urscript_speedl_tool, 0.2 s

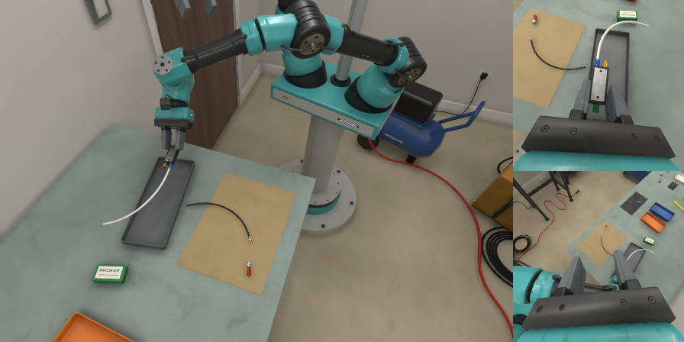R -121 295 679, 33 61 -72, -86 -14 -50, 47. L -231 639 610, -5 61 -79, -98 10 15, 27. Camera 773, 0 78 63, 100 0 0

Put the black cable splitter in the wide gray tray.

speedl(in_tool([0.000, 0.000, 0.000, 0.00, 0.00, 0.00]), a=5) # right
rq_move(127) # right
speedl(in_tool([-0.057, 0.047, 0.014, 0.26, 0.01, -0.51]), a=5) # left
rq_move(254) # left
